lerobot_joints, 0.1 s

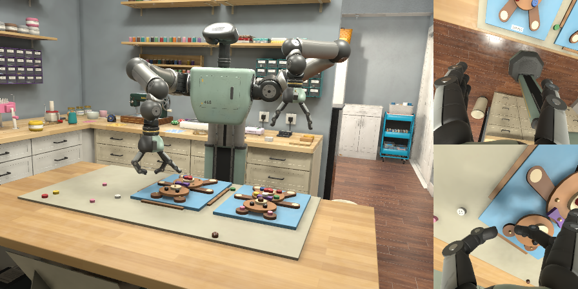R joints 103 14 -118 65 -72 21 15, 652 -139 951, 1 0 -100, -59 80 0, 26, tips 0 -22 129, 23 102 129, 0 21 131, -23 102 130. L joints 167 60 -145 130 -84 35 -125, 373 350 1133, 0 0 -100, 0 -100 0, 126, tips 0 76 145, 23 -74 147, 0 -74 147, -23 -74 147. Torso joints 744. Base. Camera 1864 349 1324, -96 -20 -19, -21 98 4
{"right_j1.pos": 103.2, "right_j2.pos": 14.2, "right_j3.pos": -117.6, "right_j4.pos": 65.1, "right_j5.pos": -72.3, "right_j6.pos": 21.2, "right_j7.pos": 14.9, "right_grip.pos": 20, "right_thumb_x.pos": 0.0, "right_thumb_y.pos": -22.3, "right_thumb_z.pos": 128.6, "right_index_x.pos": 23.0, "right_index_y.pos": 102.3, "right_index_z.pos": 129.5, "right_middle_x.pos": 0.0, "right_middle_y.pos": 21.2, "right_middle_z.pos": 130.8, "right_ring_x.pos": -23.0, "right_ring_y.pos": 102.2, "right_ring_z.pos": 129.6, "left_j1.pos": 167.1, "left_j2.pos": 60.1, "left_j3.pos": -144.8, "left_j4.pos": 130.3, "left_j5.pos": -84.3, "left_j6.pos": 34.6, "left_j7.pos": -125.2, "left_grip.pos": 100, "left_thumb_x.pos": 0.0, "left_thumb_y.pos": 75.7, "left_thumb_z.pos": 144.9, "left_index_x.pos": 23.0, "left_index_y.pos": -74.0, "left_index_z.pos": 146.6, "left_middle_x.pos": 0.0, "left_middle_y.pos": -74.0, "left_middle_z.pos": 146.6, "left_ring_x.pos": -23.0, "left_ring_y.pos": -74.0, "left_ring_z.pos": 146.6, "t1.pos": 743.7, "forward.pos": 0.0, "left.pos": 0.0, "turn_left.pos": 0.0}

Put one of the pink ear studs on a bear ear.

{"right_j1.pos": 104.5, "right_j2.pos": 22.6, "right_j3.pos": -118.2, "right_j4.pos": 72.1, "right_j5.pos": -72.0, "right_j6.pos": 19.4, "right_j7.pos": 10.5, "right_grip.pos": 21, "right_thumb_x.pos": 0.0, "right_thumb_y.pos": -22.8, "right_thumb_z.pos": 128.8, "right_index_x.pos": 23.0, "right_index_y.pos": 102.5, "right_index_z.pos": 129.3, "right_middle_x.pos": 0.0, "right_middle_y.pos": 21.0, "right_middle_z.pos": 130.8, "right_ring_x.pos": -23.0, "right_ring_y.pos": 102.2, "right_ring_z.pos": 129.4, "left_j1.pos": 167.1, "left_j2.pos": 60.1, "left_j3.pos": -144.8, "left_j4.pos": 130.3, "left_j5.pos": -84.3, "left_j6.pos": 34.5, "left_j7.pos": -125.3, "left_grip.pos": 100, "left_thumb_x.pos": 0.0, "left_thumb_y.pos": 75.7, "left_thumb_z.pos": 144.9, "left_index_x.pos": 23.0, "left_index_y.pos": -74.0, "left_index_z.pos": 146.6, "left_middle_x.pos": 0.0, "left_middle_y.pos": -74.0, "left_middle_z.pos": 146.6, "left_ring_x.pos": -23.0, "left_ring_y.pos": -74.0, "left_ring_z.pos": 146.6, "t1.pos": 743.7, "forward.pos": 0.0, "left.pos": 0.0, "turn_left.pos": 0.0}
